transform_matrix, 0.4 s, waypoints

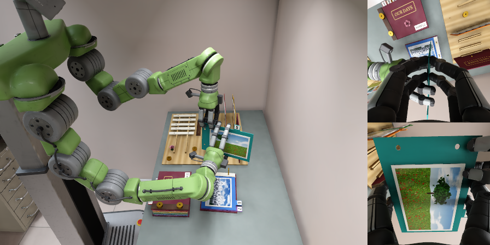R 615 -60 247, 46 89 1, 3 -2 100, 126, tips 18 -77 145, 18 78 144, -18 77 144, -18 -78 144. L 563 -39 314, -3 -4 -100, 47 88 -5, 0, tips 18 6 146, 18 -6 146, -18 -6 146, -18 7 146. Base. Camera 465 -847 904, 0 82 -57, 100 -5 -7
right matrix: -0.885 0.025 0.465 0.615 0.464 -0.022 0.885 -0.060 0.033 0.999 0.008 0.247; gripper: 0.126; thumb: 0.018 -0.077 0.145; index: 0.018 0.078 0.144; middle: -0.018 0.077 0.144; ring: -0.018 -0.078 0.144
left matrix: -0.883 0.468 -0.025 0.563 0.468 0.882 -0.044 -0.039 0.002 -0.051 -0.999 0.314; gripper: 0.000; thumb: 0.018 0.006 0.146; index: 0.018 -0.006 0.146; middle: -0.018 -0.006 0.146; ring: -0.018 0.007 0.146
base: 0.000 0.000 0.000

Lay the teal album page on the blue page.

right matrix: -0.885 0.025 0.464 0.615 0.464 -0.021 0.886 -0.060 0.032 0.999 0.007 0.247; gripper: 0.121; thumb: 0.018 -0.065 0.148; index: 0.018 0.053 0.152; middle: -0.018 0.053 0.152; ring: -0.018 -0.053 0.151
left matrix: -0.883 0.468 -0.023 0.563 0.469 0.882 -0.045 -0.039 0.000 -0.050 -0.999 0.315; thumb: 0.018 0.003 0.145; index: 0.018 -0.001 0.144; middle: -0.018 -0.001 0.144; ring: -0.018 0.002 0.144
